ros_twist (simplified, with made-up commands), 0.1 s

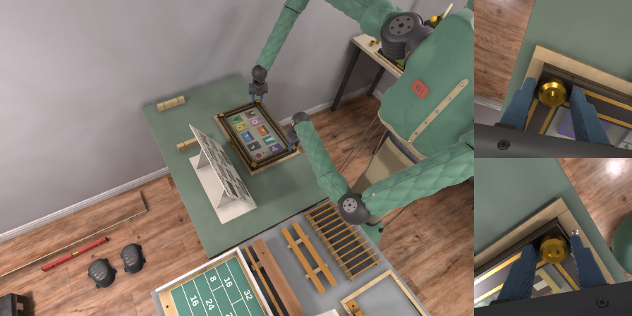R 365 -741 50, 0 0 -100, -93 37 0, 39. L 368 -346 51, 0 0 -100, 99 15 0, 39. Base. Camera 1063 297 1267, -27 -49 -83, -88 47 1

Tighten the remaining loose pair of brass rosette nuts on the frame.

right_twist: {linear: {x: -0.004, y: -0.002, z: 0.001}, angular: {x: 0.01, y: 0.00, z: 2.05}}
right_gripper: {position: 0.039}
left_twist: {linear: {x: 0.000, y: -0.004, z: 0.005}, angular: {x: 0.00, y: 0.01, z: 2.08}}
left_gripper: {position: 0.039}
cmd_vel: {linear: {x: 0.000, y: 0.000}, angular: {z: 0.00}}
